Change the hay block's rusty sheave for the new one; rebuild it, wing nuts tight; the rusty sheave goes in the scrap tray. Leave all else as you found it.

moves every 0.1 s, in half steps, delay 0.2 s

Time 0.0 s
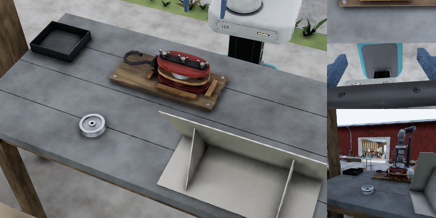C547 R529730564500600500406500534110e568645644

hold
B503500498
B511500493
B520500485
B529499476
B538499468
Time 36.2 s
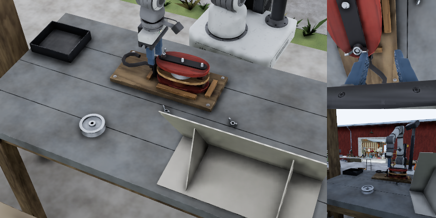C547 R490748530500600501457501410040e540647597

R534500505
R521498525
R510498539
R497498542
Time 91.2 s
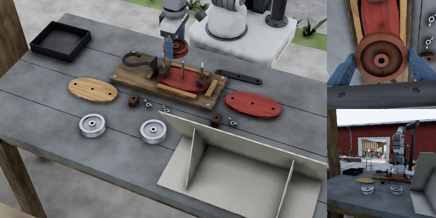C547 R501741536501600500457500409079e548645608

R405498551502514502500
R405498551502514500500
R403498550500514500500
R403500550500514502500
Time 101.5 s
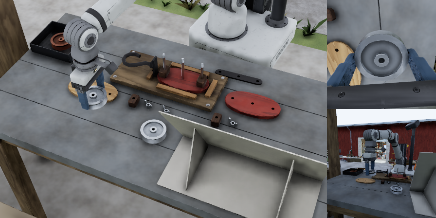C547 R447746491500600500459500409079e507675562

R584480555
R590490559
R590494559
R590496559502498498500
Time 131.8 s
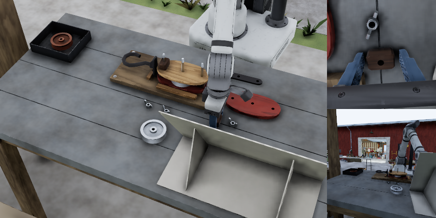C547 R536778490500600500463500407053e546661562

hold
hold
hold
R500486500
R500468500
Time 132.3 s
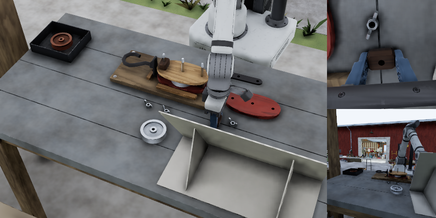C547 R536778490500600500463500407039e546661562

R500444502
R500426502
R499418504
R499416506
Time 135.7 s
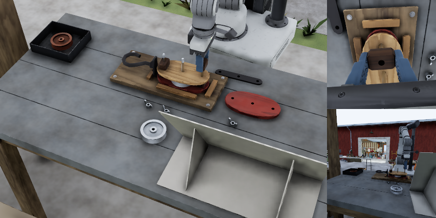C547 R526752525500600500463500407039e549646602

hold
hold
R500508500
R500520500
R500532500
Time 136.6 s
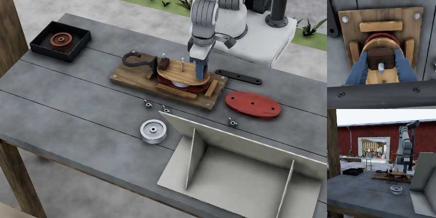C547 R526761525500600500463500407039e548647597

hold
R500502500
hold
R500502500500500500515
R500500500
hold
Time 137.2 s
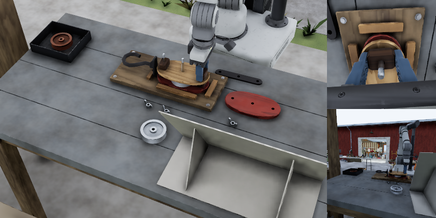C547 R526761525500600500463500407039e547647596

hold
R500498500
hold
hold
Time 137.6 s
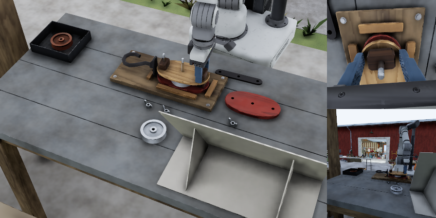C547 R526761525500600500463500407054e547647596

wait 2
R500486500
R500468500
R500442502
R497426497500500500540
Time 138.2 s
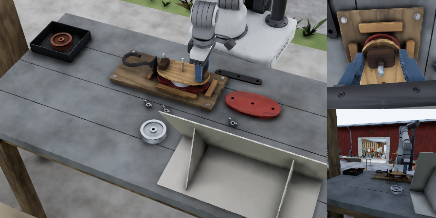C547 R526757525500600500463500407054e548646598

R483428482500500500540
R467444462500500500540
R450470438
R437490423
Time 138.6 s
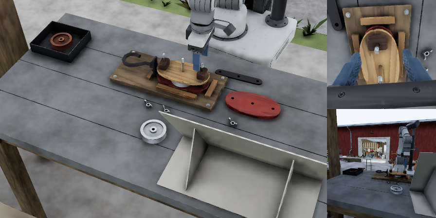C547 R523744521500600500463500407074e549646602

R430500417
R430500417
R430502417
R430508417
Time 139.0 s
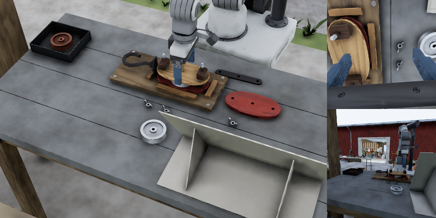C547 R508742504500600500463500407096e541650585

R434520420
R439536425
R448556437
R461574453
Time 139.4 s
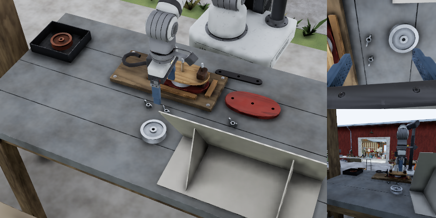C547 R494746487500600500463500407096e531660568

R476584470
R487584485
R495566495
R498542498
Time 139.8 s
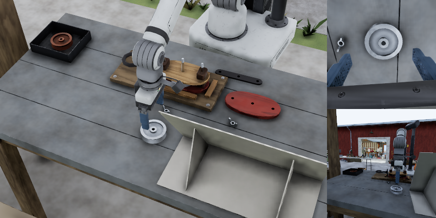C547 R488764479500600500463500407096e524669557

R500520500
hold
hold
hold
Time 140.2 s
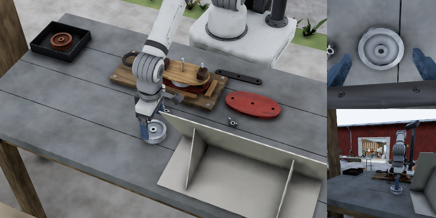C547 R487769479500600500463500407096e524671555

R502508500
R502516500
R500528500
R500534500
R500530500
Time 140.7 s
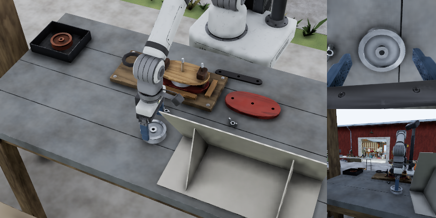C547 R488772479500600500463500407096e523672555

R500522500
hold
R500502500
R500500500500500500471
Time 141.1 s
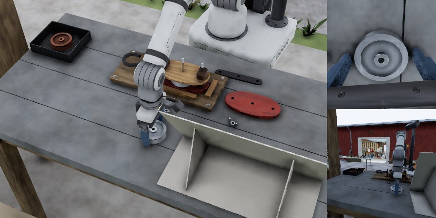C547 R488778479500600500463500407096e522674553

hold
hold
hold
hold
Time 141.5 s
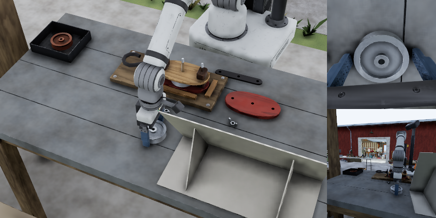C547 R487778479500600500463500407086e522674553

hold
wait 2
R500484500
R500464500
R500436500
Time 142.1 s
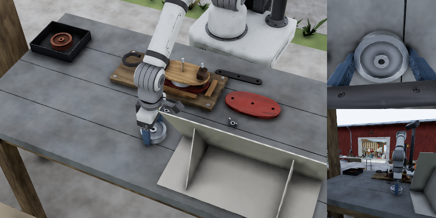C547 R487777479500600500463500407079e522674553

R502414502
R504404509
R508408518
R514416532
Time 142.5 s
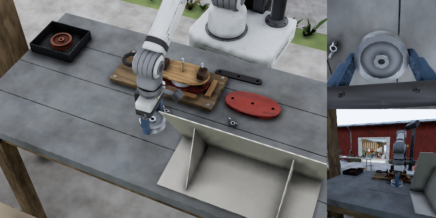C547 R488761480500600500463500407079e525668558

R520424547
R530438570
R538456588
R544474598
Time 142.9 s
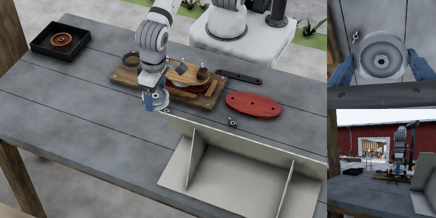C547 R492745490500600500463500407079e531659570

R545488602
R545496604
R545498602
R546502600
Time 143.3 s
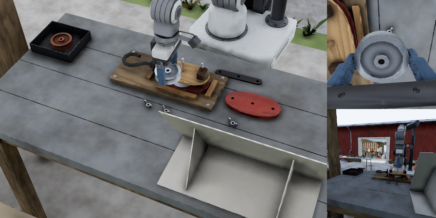C547 R502742511500600499463499407079e540649590

R541508591
R527516563
R515520534
R506514511
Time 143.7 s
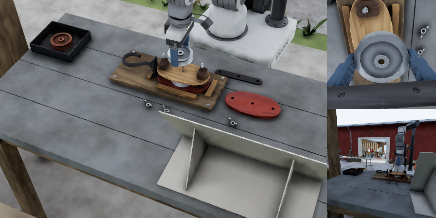C547 R510744530500600499463499407079e548645605

hold
hold
hold
R500500500
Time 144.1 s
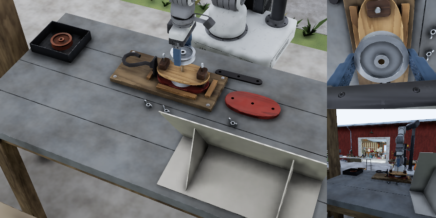C547 R511746531500600500463500407079e548645606

R500502500
R500506500
R500508500
R500508500
R500506500
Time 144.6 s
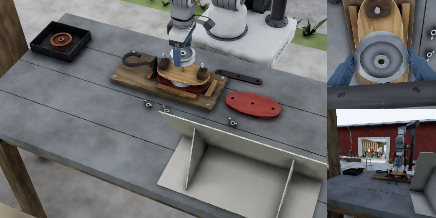C547 R511748531500600500463500407079e548645605

hold
hold
hold
R500506500
R500512500
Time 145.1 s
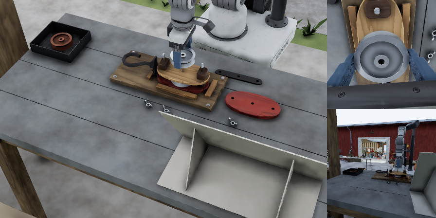C547 R511749531500600500463500407079e547645604

R500514500
R500512502
R502508502
hold
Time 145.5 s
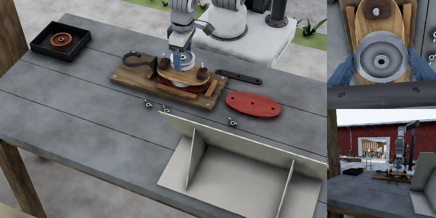C547 R511752531500600500463500407079e547645603

hold
R502502502
R502498502
R502496502
hold
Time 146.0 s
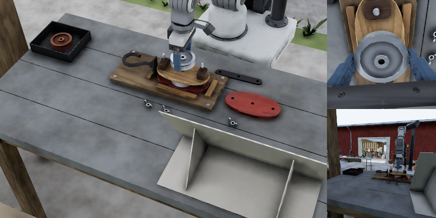C547 R511752531500600500463500407079e547646603

R500498500
R500502500
R500504500
R500504500
hold
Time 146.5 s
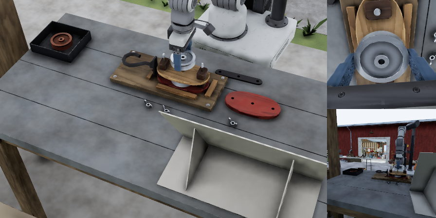C547 R511752532500600500463500407079e547646603

hold
hold
R500506500
R500518500
R500530500
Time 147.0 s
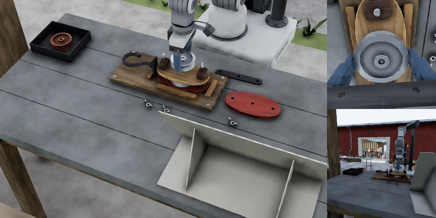C547 R511753531500600500463500407079e546646602

R500536500
R502530502
R500518500
R500508500
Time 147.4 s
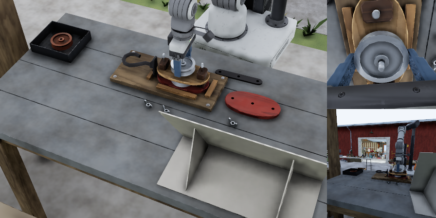C547 R511760531500600500463500407079e544646599

hold
hold
R500500500500500500515
hold
hold
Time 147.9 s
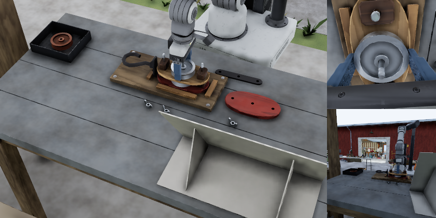C547 R511762531500600500463500407079e544647598

R500498500
hold
hold
hold
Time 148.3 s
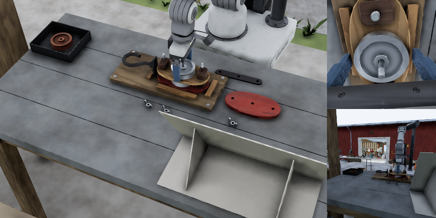C547 R511761531500600500463500407094e544647598

hold
R500486500
R500468500
R500444502
R504428499500500500516
R523430491
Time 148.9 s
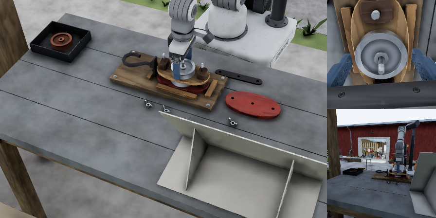C547 R511757531500600500463500407094e546646602

R543444481
R568466468
R588486462
R597498458
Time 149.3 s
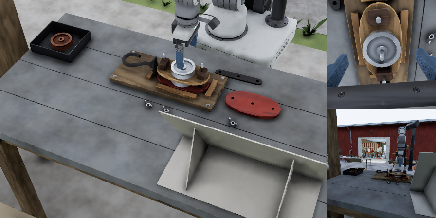C547 R517743529500600500463500407110e550645607

R598500456
R598502454
R598506454
R597518458
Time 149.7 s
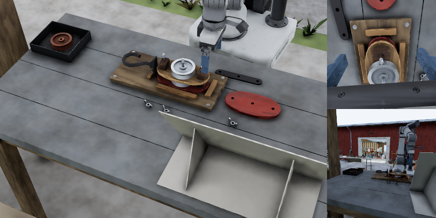C547 R538742519499600500463500407110e552645602

R591532459
R575554465
R559570472
R541582482
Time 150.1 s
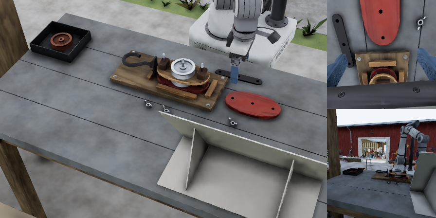C547 R558747510499600500463500407110e555647592

R525584489
R510566494
R502542498
R500520502
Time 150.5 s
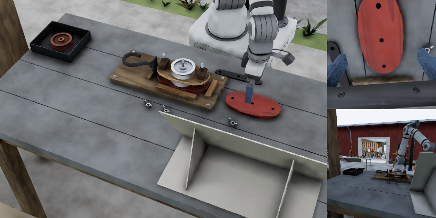C547 R566764507499600501463500407110e558651581

hold
hold
hold
R502508500
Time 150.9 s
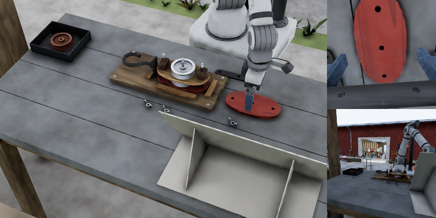C547 R566768507500600500463500407110e558652580

R502520498
R500536498
R500544498
R500536498
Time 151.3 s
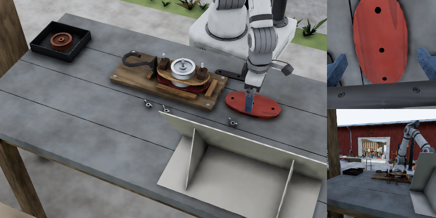C547 R566772507500600500463500407110e558653577

R500526500
R500512502
hold
R500500500
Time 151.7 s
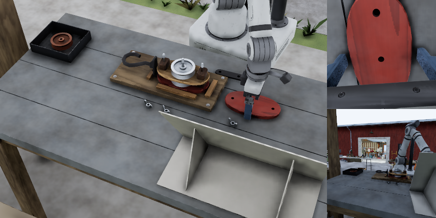C547 R566778507500600500462500407110e558654573

R500500500500500500471
hold
hold
hold
hold
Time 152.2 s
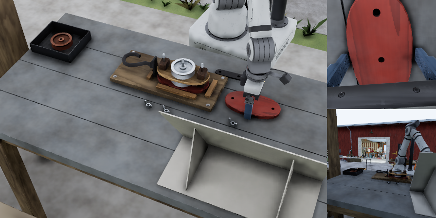C547 R566778507500600500462500407095e558655573

hold
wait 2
R500486500
R500470500
R500444500
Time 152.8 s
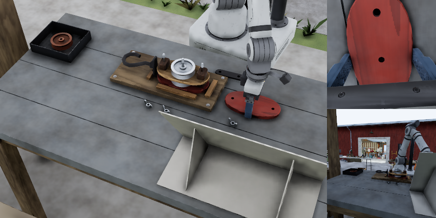C547 R566777507500600500462500407093e558654574

R500424500
R495416503
R489416506
R477420509
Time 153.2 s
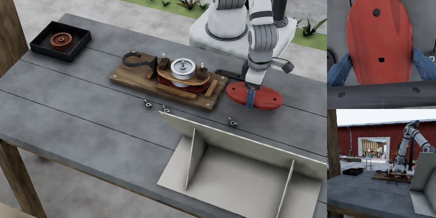C547 R566763507500600500463500407093e557650583

R466426515
R446436523
R430448532
R416468539
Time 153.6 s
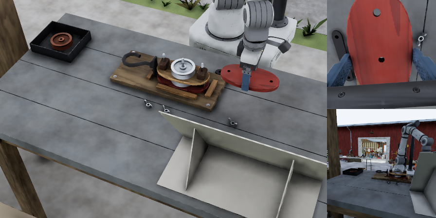C547 R558747510500600500463500407093e555647594

R409484541
R405494543
R405498543
R402500544
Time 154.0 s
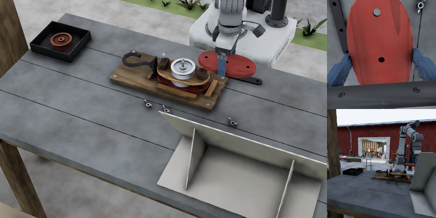C547 R539742519501600500463500407093e552645603

R403502542
R409506541
R420512538
R445518525
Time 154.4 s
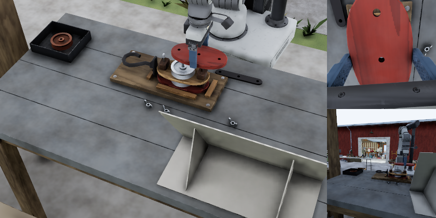C547 R519743528501600500463500407093e550645607

R471520512
R489514504
hold
R500500500
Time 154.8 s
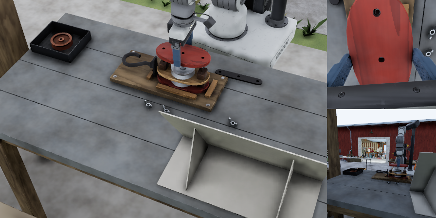C547 R511746531500600500463500407093e548645606

hold
hold
R500502500
R500504500
R500508500
